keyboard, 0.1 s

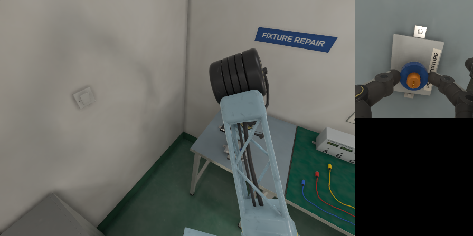R 376 780 608, 1 100 0, -48 0 -88, 44, tips 0 -35 176, 30 94 176, 0 33 178, -30 106 171. Camera 838, 0 67 74, 100 0 0

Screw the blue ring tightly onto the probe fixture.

-
